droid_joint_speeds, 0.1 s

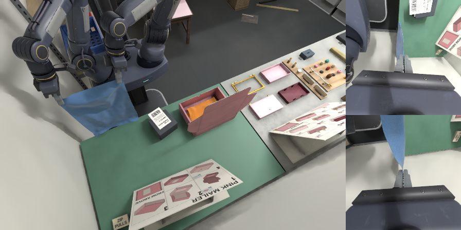R joints -93 42 -128 115 14 65 -129, 320 -320 1159, 17 -20 -97, 99 1 17, 2. L joints -14 22 49 104 149 -62 -15, 322 -75 1160, 18 -28 -94, 98 4 18, 2. Torso joints 563. Base. Camera 855 -50 1754, -42 17 -89, 42 91 -3

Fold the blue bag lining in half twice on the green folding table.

[-0.16, 0.11, -0.27, -0.03, -0.15, 0.34, -0.10, 0.98, 0.08, -0.15, 0.17, -0.01, 0.36, -0.15, -0.06, 1.00, 0.000, 0.000, 0.000, 0.00]
